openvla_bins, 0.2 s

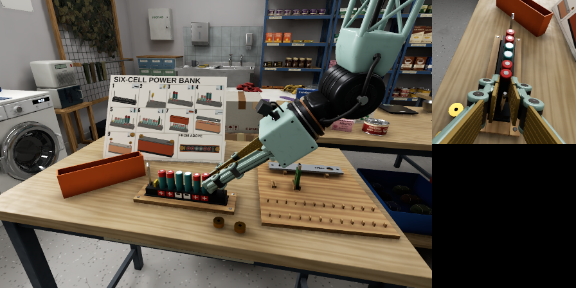R -5 88 546, -74 55 39, 18 -39 90, 16. Base. Camera 363, 1 -92 -40

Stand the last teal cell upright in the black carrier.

128 130 129 128 128 128 0 128 128 128
